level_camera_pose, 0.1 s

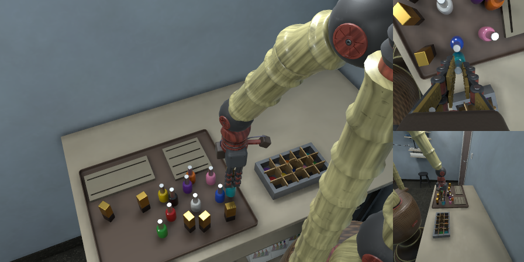R 72 903 586, 0 100 1, -13 -1 99, 12. Base. Camera 1011, -3 76 65, 100 3 0
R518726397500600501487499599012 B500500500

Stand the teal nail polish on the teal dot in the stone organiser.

R523717399500600501487499599007
